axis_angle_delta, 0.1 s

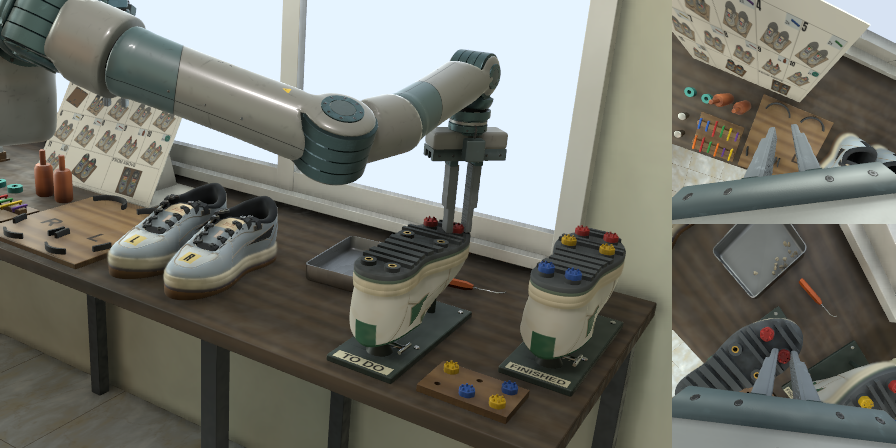R 652 -518 185, 0 0 -100, 90 -44 0, 22. L 426 330 260, 0 -1 -100, 75 -66 0, 28. Base. Camera -356 -1381 637, 61 72 -33, 77 -63 6

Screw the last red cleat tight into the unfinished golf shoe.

right position: 0.0 0.0 -0.1; rotation: 0.02 0.04 -1.00 0.8; gripper: 3.7
left position: 0.0 0.0 0.0
base: 0.0 0.0 0.0
